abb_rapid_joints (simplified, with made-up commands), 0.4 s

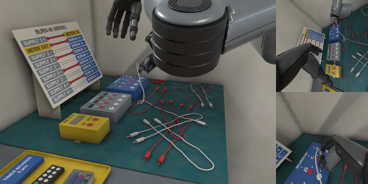R joints 81 76 -112 107 -151 60 4, 577 -358 99, 69 18 -71, 10 -98 -15, 0, tips 17 36 108, 25 57 110, 6 46 63, -14 44 55. L joints 51 57 -35 135 65 -87 21, 490 75 332, 12 18 -98, -62 78 7, 96, tips 17 13 122, 29 -106 123, 6 -107 125, -18 -107 121. Torso joints 704. Base. Camera 252 762 424, 26 -90 -35, -96 -28 0
T_ROB_R: MoveAbsJ [81.5,76.1,-112.1,107.0,-150.6,59.8,4.0], v10, fine, tool0;
T_ROB_R: g_MoveTo 0.0;
T_ROB_R: Set_thumb [16.7,35.8,107.6];
T_ROB_R: Set_index [24.9,57.4,109.5];
T_ROB_R: Set_middle [5.6,45.5,62.6];
T_ROB_R: Set_ring [-13.6,43.6,55.5];
T_ROB_L: MoveAbsJ [50.6,56.5,-34.9,134.9,64.6,-86.7,21.0], v10, fine, tool0;
T_ROB_L: g_MoveTo 96.0;
T_ROB_L: Set_thumb [16.9,12.6,122.0];
T_ROB_L: Set_index [29.1,-106.0,123.5];
T_ROB_L: Set_middle [5.6,-106.9,124.6];
T_ROB_L: Set_ring [-18.0,-107.0,121.0];
Set_torso [704.3];
Set_base [0.0,0.0,0.0];

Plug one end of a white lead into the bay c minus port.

T_ROB_R: MoveAbsJ [80.6,75.0,-112.1,106.7,-151.6,60.6,5.0], v20, fine, tool0;
T_ROB_R: g_MoveTo 0.3;
T_ROB_R: Set_thumb [20.5,46.6,102.2];
T_ROB_R: Set_index [23.9,46.3,102.5];
T_ROB_R: Set_middle [5.6,45.1,62.2];
T_ROB_R: Set_ring [-13.6,42.6,56.4];
